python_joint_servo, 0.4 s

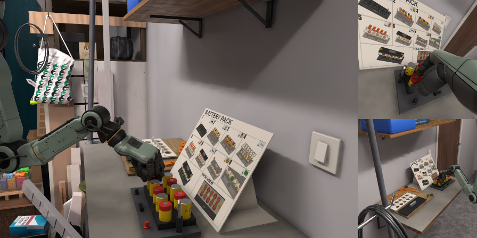R joints 72 5 117 6 -76 14, 301 -495 71, 29 -7 -96, 16 -98 12, 17, tips 19 30 149, 20 80 150, 9 53 77, -14 51 68. Torso joints 670. Base. Camera -422 -1006 453, 85 49 -20, 50 -87 2
arm.servo_j([1.257, 0.079, 2.047, 0.111, -1.321, 0.249])
arm.gripper.move(0.017)
arm.move_thumb(0.019, 0.030, 0.149)
arm.move_index(0.020, 0.080, 0.150)
arm.move_middle(0.009, 0.053, 0.077)
arm.move_ring(-0.014, 0.051, 0.068)
torso.move(0.670)
base.move(0.000, 0.000, 0.000)

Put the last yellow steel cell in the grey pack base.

arm.servo_j([1.121, 0.134, 2.168, -0.040, -1.503, 0.434])
arm.gripper.move(0.032)
arm.move_thumb(0.020, 0.019, 0.149)
arm.move_index(0.019, 0.092, 0.150)
arm.move_middle(0.009, 0.053, 0.084)
arm.move_ring(-0.014, 0.048, 0.076)
